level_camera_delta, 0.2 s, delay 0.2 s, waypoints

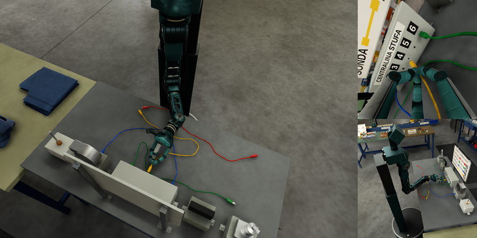R -75 984 406, -43 44 -79, 21 90 39, 0, tips 0 -5 152, 6 4 153, -6 3 153. Base. Camera 1032, 4 83 55, 100 -5 0

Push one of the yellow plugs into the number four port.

R496498488499499500546t500529478i464479465m537478463 B500500500
